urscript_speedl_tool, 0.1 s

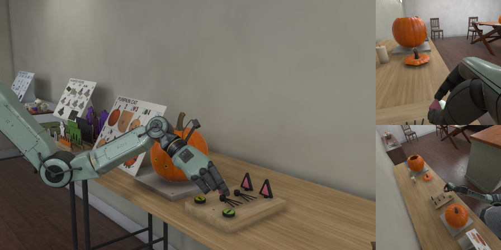R 102 398 1019, 63 78 3, 20 -13 -97, 8, tips 20 38 148, 21 77 150, 8 54 76, -14 51 68. Base. Camera 1244, 0 20 98, 100 -1 0

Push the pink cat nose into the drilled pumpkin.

speedl(in_tool([0.067, 0.031, 0.039, -0.17, 0.33, -0.61]), a=5)
rq_move(255)
set_thumb([0.000, 0.000, 0.000])
set_index([0.000, 0.000, 0.000])
set_middle([0.000, 0.000, 0.000])
set_ring([0.000, 0.000, 0.000])
set_base([0.000, 0.000, 0.00])
